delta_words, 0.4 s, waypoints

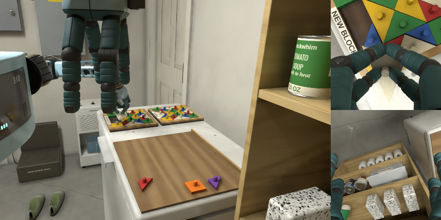R -77 74 307, 0 100 0, -3 0 100, 112, tips 19 -66 131, 19 66 131, -19 66 131, -19 -66 131. L -199 375 1098, 4 91 41, 100 -1 -7, 0, tips 19 6 131, 19 -7 130, -19 -13 131, -19 11 132. Base. Camera 473, 1 32 95, 100 -2 0

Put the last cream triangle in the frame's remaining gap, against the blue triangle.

R right 0 tipaway 0 L left 49 down 21 away 72 tipaway 1t500498499i500504498m500508497r500493497 B500500500
